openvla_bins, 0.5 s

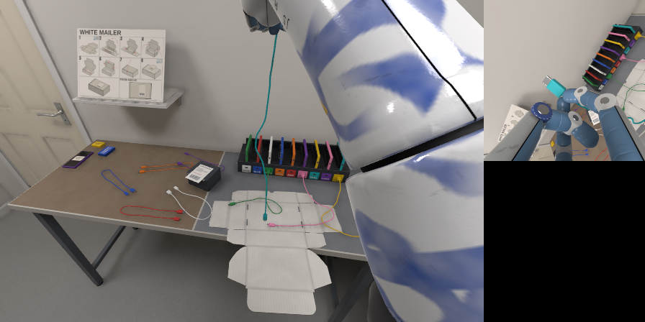R 66 -253 390, 24 -19 95, -11 97 22, 12, tips 0 28 99, 5 4 143, -7 3 144. Base. Camera 720, 0 -80 -60

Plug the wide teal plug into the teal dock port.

128 128 128 128 128 128 0 128 128 128 128 128 128 128 128 128 130 106 128
